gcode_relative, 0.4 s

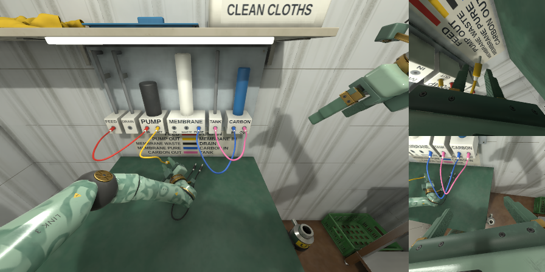R 426 -307 486, 52 20 -83, 34 -94 -1, 110. L 622 184 137, 85 52 -1, -40 64 -66, 35. Base. Head 0 33. Camera 129 0 619, 84 0 -55, 0 -100 0

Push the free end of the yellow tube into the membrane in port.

T2 G91 G1 X0.1 Y0.0 Z0.4 A0.0 B0.0 C0.0 S0.0
